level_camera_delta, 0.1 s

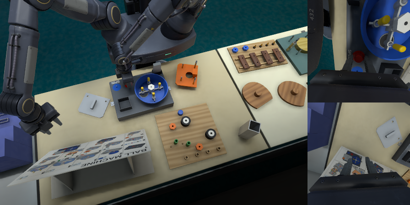R -393 730 227, 0 100 0, 71 0 71, 41. L -131 845 495, 0 100 0, 29 0 -96, 34. Base. Camera 913, 0 91 41, 100 0 0

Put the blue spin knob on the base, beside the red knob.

R500500500 L504473497500498500505 B500500500
